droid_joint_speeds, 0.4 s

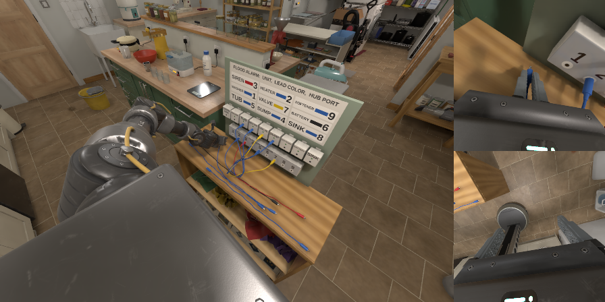R joints -20 134 30 127 -64 33 155, 392 -383 442, 0 0 -100, 0 -100 0, 110. L joints 51 64 -99 73 4 -25 -67, 583 628 50, 71 28 -65, 42 -90 7, 11. Torso joints 869. Base. Head 48 47. Camera 105 59 745, 46 51 -73, 74 -67 0

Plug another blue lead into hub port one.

[-0.01, 0.00, 0.00, -0.02, 0.00, 0.00, -0.01, 0.00, -0.15, 0.50, 0.00, 0.48, 0.38, 0.68, -0.01, 1.00, 0.000, 0.000, 0.000, 0.000, 0.00, 0.00]
